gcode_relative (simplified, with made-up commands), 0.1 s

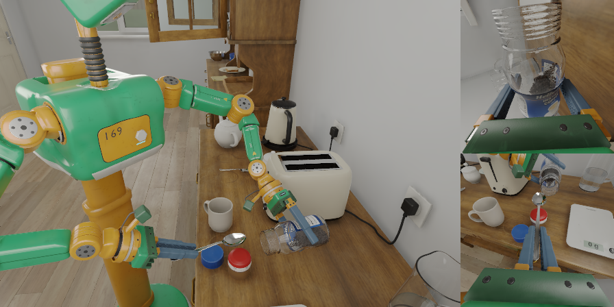R 349 -10 910, 39 76 -51, 87 -49 -8, 10. L 537 207 890, 84 -24 -48, -42 27 -87, 73. Camera 692 -283 1419, -56 67 -49, 77 64 1

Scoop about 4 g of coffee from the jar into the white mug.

T1 G91 G1 X5.9 Y-1.3 Z-0.3 A-0.3 B-1.2 C-0.8 S0.2
T2 G91 G1 X0.0 Y0.0 Z0.0 A0.0 B0.0 C0.0 S63.7
